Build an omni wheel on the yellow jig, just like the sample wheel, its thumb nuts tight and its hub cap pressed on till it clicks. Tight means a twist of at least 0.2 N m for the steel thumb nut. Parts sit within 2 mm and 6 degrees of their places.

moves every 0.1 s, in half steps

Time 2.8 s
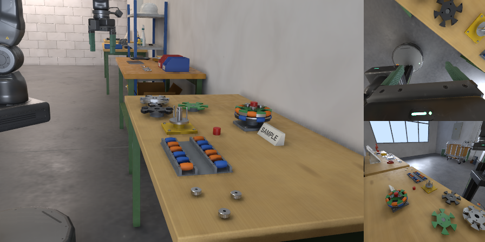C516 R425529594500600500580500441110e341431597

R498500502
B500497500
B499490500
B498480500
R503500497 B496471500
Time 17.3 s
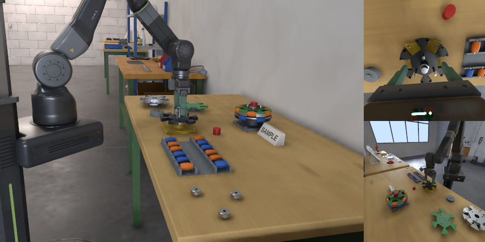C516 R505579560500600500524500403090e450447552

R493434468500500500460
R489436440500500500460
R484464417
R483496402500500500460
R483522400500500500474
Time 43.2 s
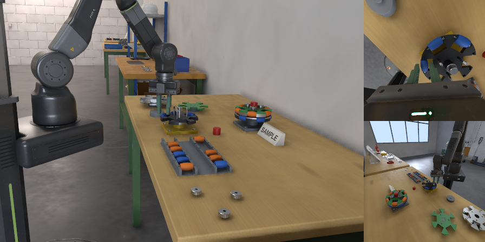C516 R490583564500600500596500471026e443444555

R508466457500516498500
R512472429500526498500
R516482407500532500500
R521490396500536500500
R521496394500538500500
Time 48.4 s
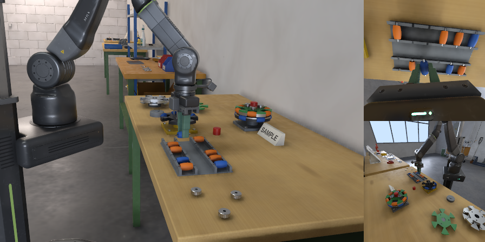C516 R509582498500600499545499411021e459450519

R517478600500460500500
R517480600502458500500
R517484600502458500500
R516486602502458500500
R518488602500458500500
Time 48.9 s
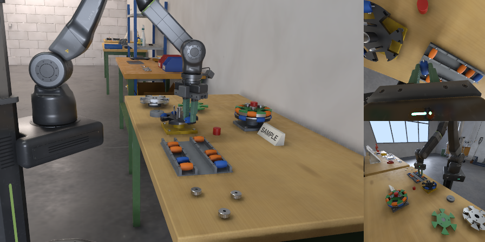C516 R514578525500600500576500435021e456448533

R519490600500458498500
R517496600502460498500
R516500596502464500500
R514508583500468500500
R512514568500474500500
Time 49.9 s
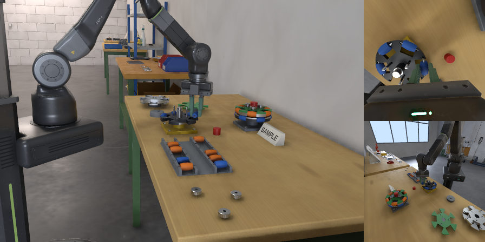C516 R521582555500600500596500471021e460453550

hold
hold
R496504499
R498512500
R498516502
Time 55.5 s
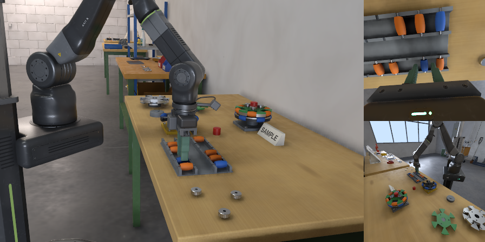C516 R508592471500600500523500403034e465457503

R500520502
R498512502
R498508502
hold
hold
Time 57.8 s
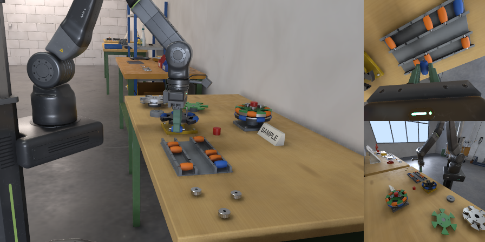C516 R503579499500600499485499401021e453446520

R479484606502542500500
R479488606502542500500
R476492607500540500500
R476496607500540500500
R479500606502540498500
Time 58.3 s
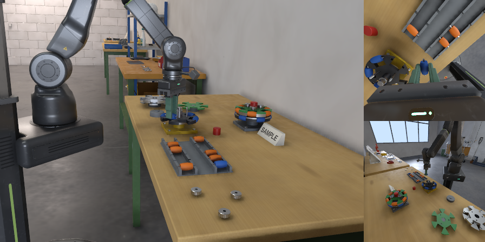C516 R497577528500600499449499414021e446442534

R479504604502538498500
R480510592502532500500
R484518574502526500500
R489522549502520500500
R494522525502512500500
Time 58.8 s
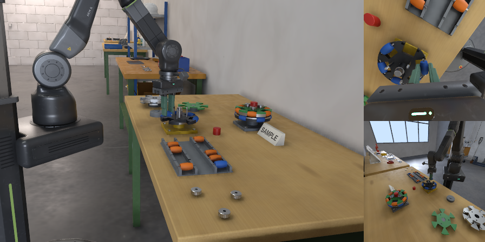C516 R494581548500600500429500430021e445443546

R498514510500506500500
hold
hold
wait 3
R496498499
hold
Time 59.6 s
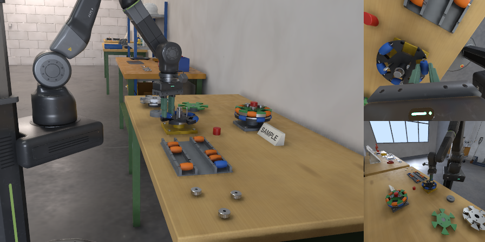C516 R494582548500600499428500431021e446444547

hold
hold
R498506500
R498514500
R498518500
R498518500
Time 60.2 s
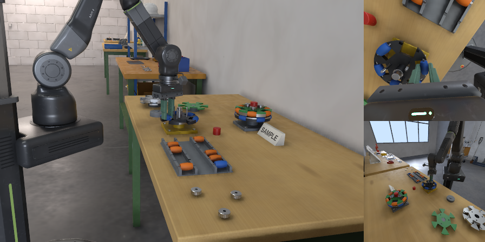C516 R494585548500600499428500431021e449445548

R498514500
R498508502500498498514
R498504502500498498505
R500502500500500500500
R500500500
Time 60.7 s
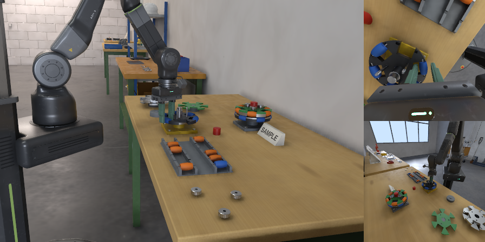C516 R493587548500600499428500431033e450446549

hold
hold
hold
hold
R498492500
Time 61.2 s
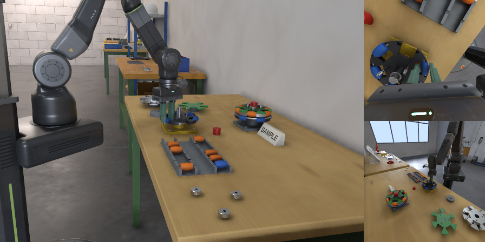C516 R494587548500600500428500431026e451447549

R498484500
R498476500
R498470498500498500508
R506466483500492500500
R516468463500486500500
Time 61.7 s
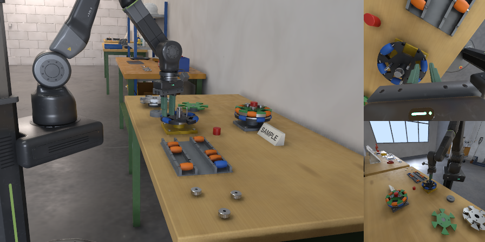C516 R495580546500600500431500428026e446443546

R530474439500480500500
R540482419500474500500
R547488410500470500500
R547494408500468500500
R545500408500466500500
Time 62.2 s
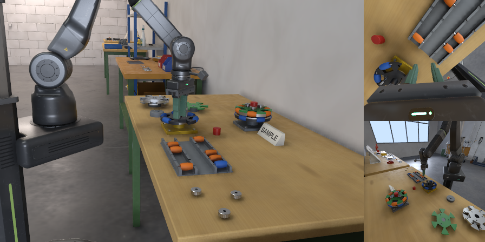C516 R506576523500600501452500412034e450444534

R545502408498466500500
R545504408498466500500
R547506410498466500500
R547508410498466500500
R545510409498464500500
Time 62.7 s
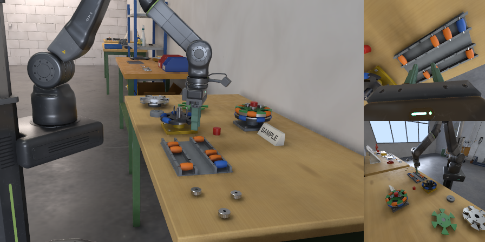C516 R519578498500600500483500401034e460450522

R545512408500466498500
R547516410500468498500
R544518411498468500500
R541522415498470500500
R536524428498474500500
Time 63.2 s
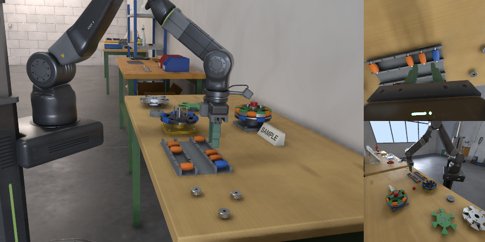C516 R531584473500600500513500401034e471461508

R529526443500478500500
R518526463500486498500
R509522479498492498500
R504512493498496500500
hold
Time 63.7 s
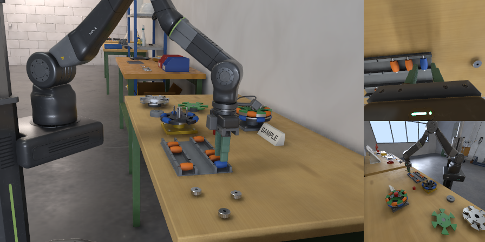C516 R535589466500600500523500403034e476468502

hold
hold
R498498502
hold
R497498503
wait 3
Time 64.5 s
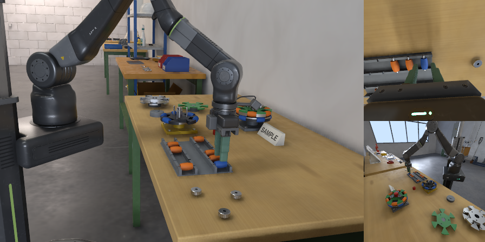C516 R535589466500600500523500403034e476468502

R500510502500498500500
R500522502
R500524500
R498518500
R498512502
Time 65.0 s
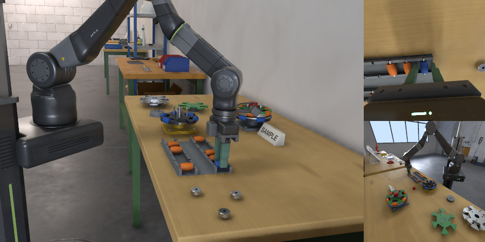C516 R535594466500600500524500403034e478471502

R498508502
hold
hold
R498498502500500500482
hold
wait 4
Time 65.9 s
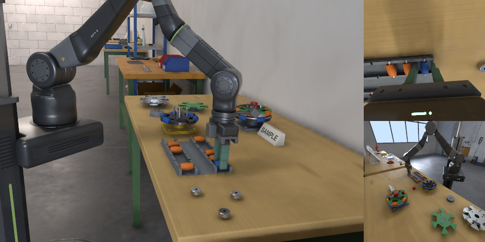C516 R535595467500600500524500403034e478471501

hold
hold
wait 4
R500492500
R500482500
R497468503
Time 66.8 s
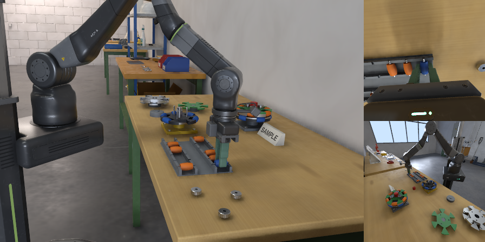C516 R535593466500600500524500403021e478471502

R494456511
R485448542
R473452574
R465460595
R463470600
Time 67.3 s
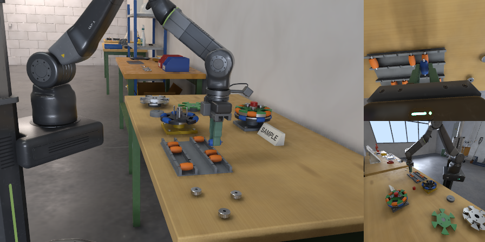C516 R530582480500600500524500403021e470459511

R463476604
R463480604
R463484604
R462488606
R460492606
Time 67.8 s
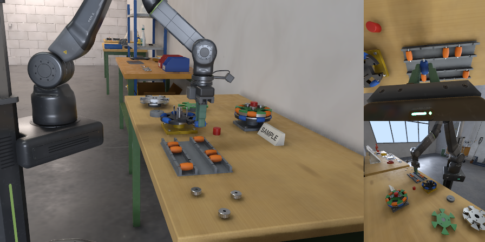C516 R521577509500600499524500403021e460450526

R460494606
R463498604
R463504602
R468510591
R471516574
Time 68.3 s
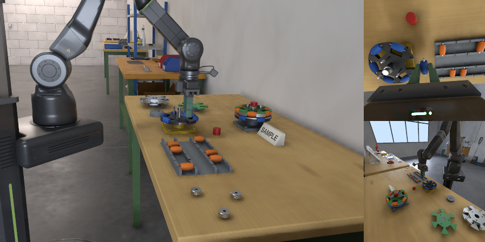C516 R511578537500600499524499403021e454447540

R481520549
R488522526
R495514511
hold
hold
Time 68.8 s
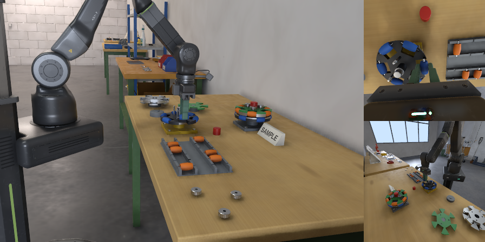C516 R509582544500600500524500403021e455448545

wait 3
R496498499
hold
hold
R498498500
hold
R498500500
R496506499
R496514499500498498500
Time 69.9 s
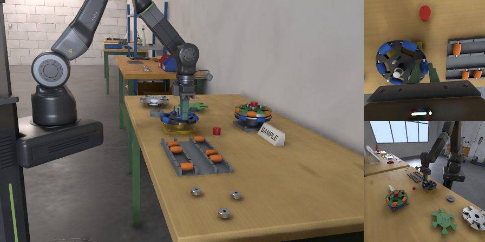C516 R509583544499600500524500403021e455449545

R496516499
R498514500
R498512500
R498510502500500500514
R498506502500500500505
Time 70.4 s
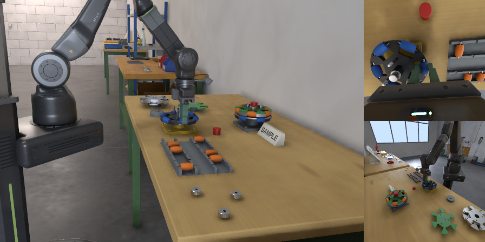C516 R509586544500600500525500403021e458450545

hold
hold
hold
hold
hold
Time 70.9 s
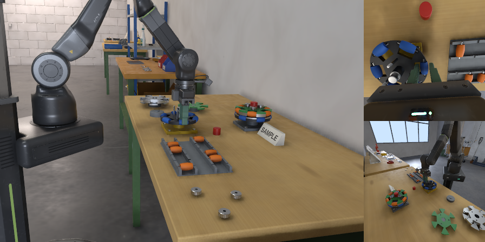C516 R509587544500600500525500403026e458451546

hold
R496492499
R498484500
R498476500
R498468500
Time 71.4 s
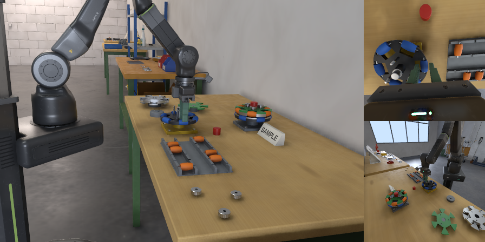C516 R509583544500600500525500403026e456449545

R498452500
R494440507500502500540
R485444540500502500540
R473458576500504500540
R466478599500506500540
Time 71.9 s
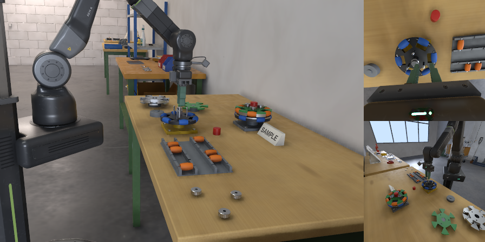C516 R505570555500600500522500402038e445443546

R465492605500506500540
R464498607500506500540
R464502607500506500530
R465504605500506500500
R465506605502506500500
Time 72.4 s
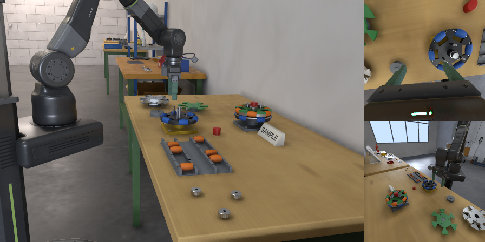C516 R496571584500600499516499401096e439444559

R464508607502506500500
R466510607502506500500
R467510605502506500500
R465510603502508500500
R465512605502508500500
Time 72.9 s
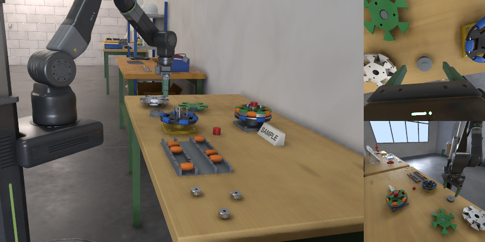C516 R487574614500600499510499400096e436448573

R465514605502506500500
R465516603500506500500
R465516603500506500500
R467518603502506500500
R468520599502506500500
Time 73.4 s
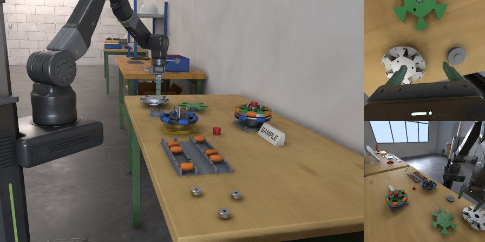C516 R479579642500600499504499400096e432457590

R470522588502504500500
R474522572502504500500
R483520549
R489518530
R495510513
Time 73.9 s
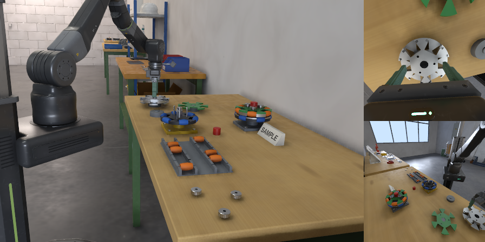C516 R474584658500600499501499400096e430466601

hold
hold
hold
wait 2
R501498496
hold
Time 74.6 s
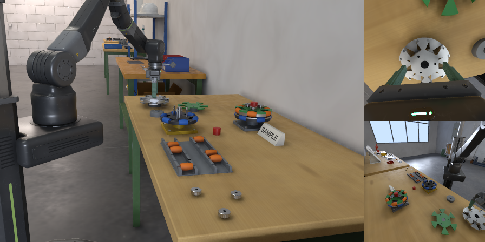C516 R474584658500600500502500400096e430467601

R501498496
hold
hold
R498510498500502500500
R498520498
R498524498
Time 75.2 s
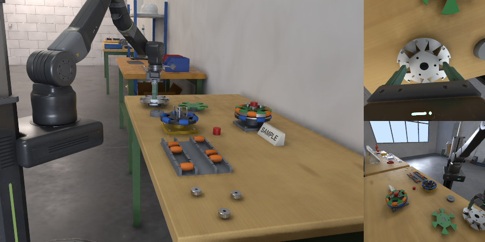C516 R474587657500600500501500400096e431468602

R498518500
R498512500
R500506498
R500502498
hold
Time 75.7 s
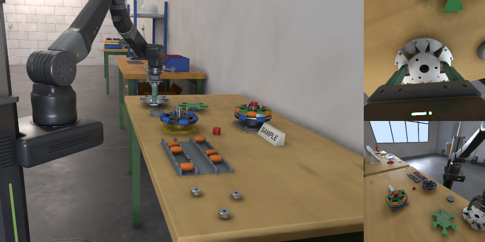C516 R474590657500600500501500400096e432469603

R498498498500500498475
hold
R500498498500500500500
hold
hold
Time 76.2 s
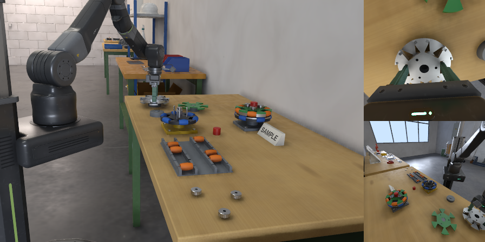C516 R474590657500600500501500400080e431469603

hold
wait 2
R498492498
R498486498
R498480500
R500474498
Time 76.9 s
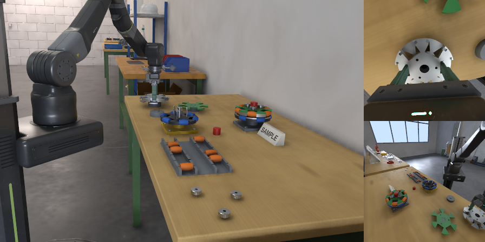C516 R474588657500600500501500400080e431468602

R505464485500502500500
R511458468500504500500
R517458442500506500500
R526460420500506500500
R530462408500508500500
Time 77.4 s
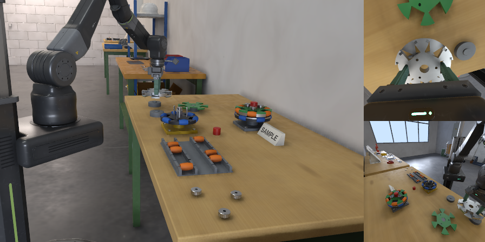C516 R478578643500600500496500400080e431460593

R532466403500508500500
R532470401500508500500
R532472401500508500500
R532476401500510500500
R530478400500510500500
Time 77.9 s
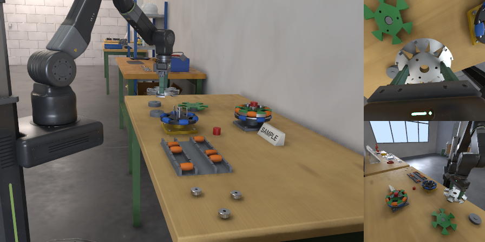C516 R487572617500600500488500401080e434449577

R532478401498508500500
R532480401498508500500
R532482401500510500500
R532484401500510500500
R532486401498508500500
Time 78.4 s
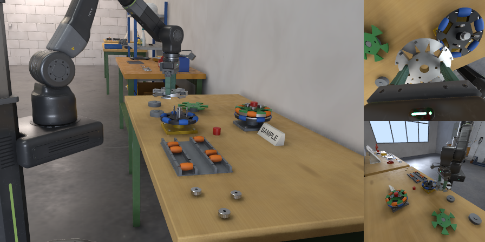C516 R496568590500600500479500402080e437444562

R532488401498508500500
R532492401500508500500
R530496402500508500500
R527502416498508500500
R521508431498506500500
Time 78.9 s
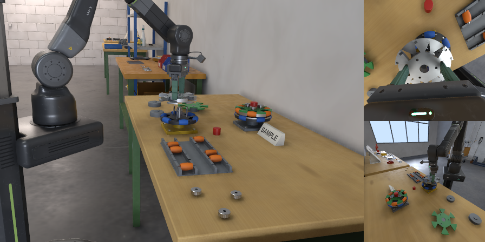C516 R504568565500600500472500404080e441442551

R514512454
R508514473500502500500
R500508490
hold
R498496500
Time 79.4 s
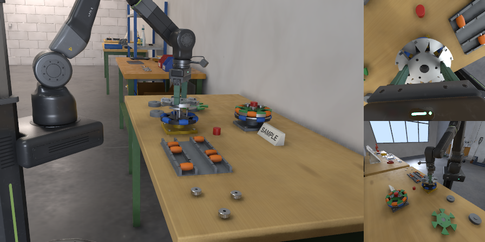C516 R506571559500600500471500404080e444443549

R498496500
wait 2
R496496501
hold
R496494501
hold
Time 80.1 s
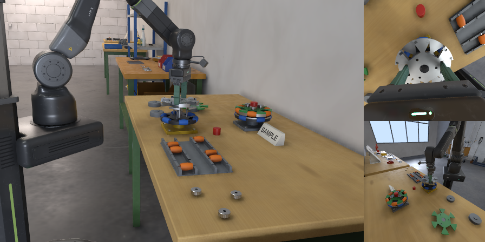C516 R505570560500600500471500404080e444443549

hold
hold
R498502500
R498508498
R498512498
R496510499
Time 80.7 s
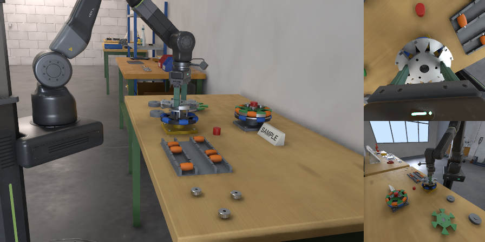C516 R505573559500600500471500404080e446444550

R496510499500496498500
R498510500500494498500
R498508500500496500500
R498506500
R498504500500506500500
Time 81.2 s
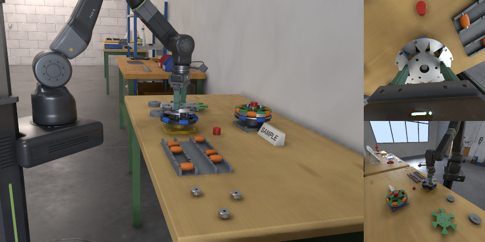C516 R505575559500600500473500404080e447445550

R498504500500510500500
R498504500500504500500
R498498500500494500500
R498496500500496498500
R498496500500502498500
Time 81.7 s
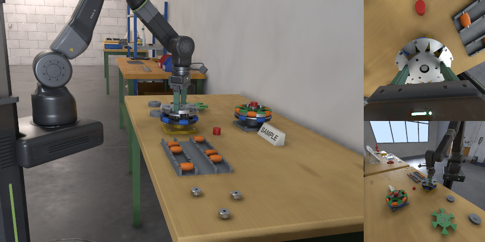C516 R505577559500600500472500404080e448446551

hold
hold
R498504500
R498514500
R498516500
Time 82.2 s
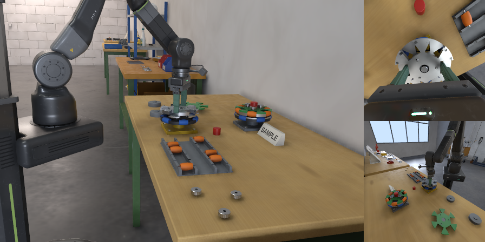C516 R505579559500600500471500404080e449447551

R498512500
R498508500
R498506500
R498504500
R498502500
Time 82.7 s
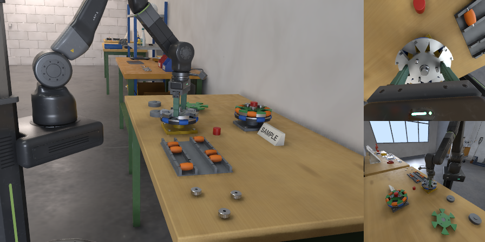C516 R505582559500600500471500404080e452448552

hold
hold
hold
R498500500500500500514
R498500500500500500508
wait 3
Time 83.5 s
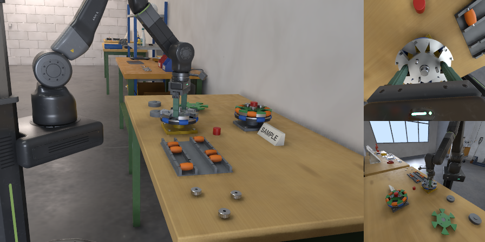C516 R505582559500600500471500404088e452448553

hold
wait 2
R496492499
R496484499
R498476500
R498470498
